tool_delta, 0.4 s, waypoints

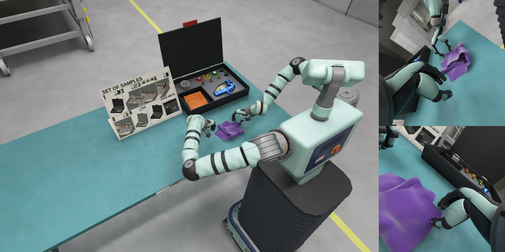R 279 1162 1066, -19 98 -10, -59 -3 80, 32, tips 12 17 104, 18 61 106, 3 61 106. L 115 1123 954, 10 99 6, -62 11 -78, 25, tips 12 -21 104, 18 -58 105, 3 -59 105. Base. Camera 1180, 0 75 66, 100 0 0

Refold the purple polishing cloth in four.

R500500502500500500501t500500500i500500500m500500500 L500500500500500500499t500500500i500500500m500500500 B500500500
